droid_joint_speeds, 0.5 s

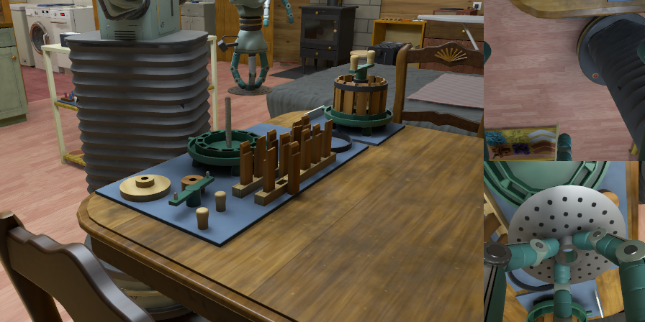R joints 110 50 -115 118 -108 89 111, 428 -241 911, -1 3 -100, -29 96 4, 19, tips 0 -14 143, 18 7 145, -18 7 145. L joints 119 44 -99 116 -103 111 -55, 413 198 1044, 0 0 -100, 0 -100 0, 142, tips 0 82 147, 71 -41 147, -71 -41 147. Torso joints 310. Base. Camera 664 -1477 1186, -19 91 -37, 98 20 -1

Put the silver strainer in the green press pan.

[0.20, 0.49, -0.14, 0.13, -0.12, 0.21, -0.42, 0.97, 0.000, 0.000, 0.000, -0.002, 0.000, 0.000, 0.000, 0.000, 0.000, 0.00, 0.00, 0.00, 0.00, 0.00, 0.00, -0.01, 0.00, 0.000, 0.000, 0.000, 0.000, 0.000, 0.000, 0.000, 0.000, 0.000, 0.000, 0.000, 0.000, 0.000]
